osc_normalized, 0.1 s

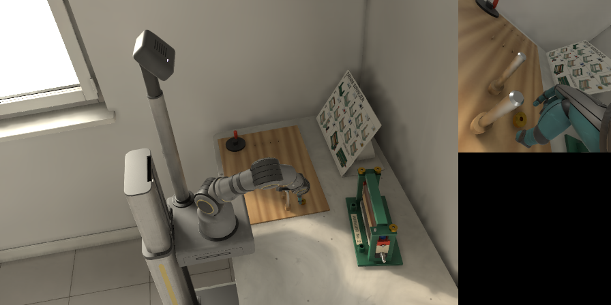R 414 156 796, 0 0 -100, 51 86 0, 36, tips 13 6 104, 13 73 105, 5 37 62. Base. Camera 104 -1134 2283, 2 74 -67, 98 -14 -12

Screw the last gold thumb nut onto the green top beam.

[0.001, -0.001, -0.038, 0.000, 0.000, 0.000, 0.25, 0.000, 0.036, 0.000, 0.000, -0.031, 0.000, 0.000, 0.000, 0.000, 0.000, 0.000, 0.000]
